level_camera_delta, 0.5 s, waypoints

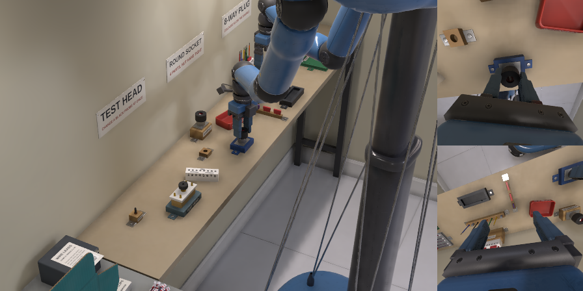R 173 1120 2187, 0 100 0, -57 0 -82, 94. L 85 1260 1964, 0 100 0, 73 0 69, 37. Base. Camera 1321, 0 56 83, 100 0 0

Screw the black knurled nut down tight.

R500500500499500500500 L499500501500537500515 B500500500
